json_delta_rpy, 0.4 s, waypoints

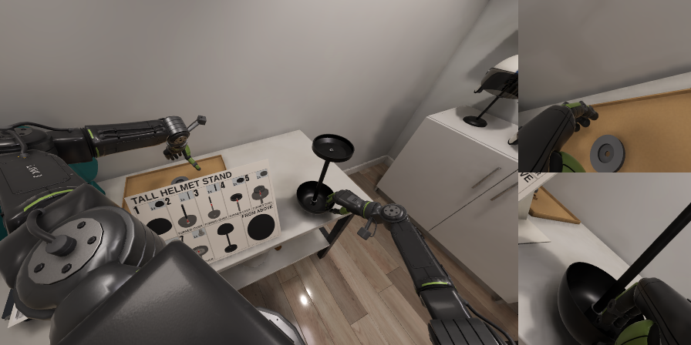R 571 69 50, 9 35 -93, 25 90 37, 0, tips 14 38 124, 23 50 124, 6 52 125, -10 43 56, -22 41 51. L 351 604 158, 9 -13 -99, -7 -99 13, 96, tips 15 27 114, 22 -120 115, 4 -120 117, -13 -121 113, -28 -114 95. Base. Head 37 46. Camera 87 52 673, 55 41 -73, 60 -80 0

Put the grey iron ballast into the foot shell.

{"right": {"position": {"x": -0.1, "y": -0.2, "z": 0.5}, "rotation": {"roll": 0.1, "pitch": 0.0, "yaw": 0.0}, "grip": 0.01, "thumb": {"thumb_x": 2.1, "thumb_y": 11.8, "thumb_z": -3.5}, "index": {"index_x": -1.8, "index_y": -7.4, "index_z": -3.6}, "middle": {"middle_x": -0.6, "middle_y": -4.0, "middle_z": -1.8}, "ring": {"ring_x": -0.3, "ring_y": -0.5, "ring_z": -0.5}, "little": {"little_x": 0.4, "little_y": 0.0, "little_z": 0.0}}, "left": {"position": {"x": -31.0, "y": 67.3, "z": -47.5}, "rotation": {"roll": 6.6, "pitch": 4.6, "yaw": 12.5}, "thumb": {"thumb_x": -0.6, "thumb_y": 0.9, "thumb_z": -0.4}, "index": {"index_x": -0.1, "index_y": 0.0, "index_z": 0.3}, "middle": {"middle_x": 0.1, "middle_y": 0.7, "middle_z": 0.0}, "ring": {"ring_x": 0.1, "ring_y": 0.3, "ring_z": 0.6}, "little": {"little_x": -0.7, "little_y": -2.7, "little_z": -2.8}}}
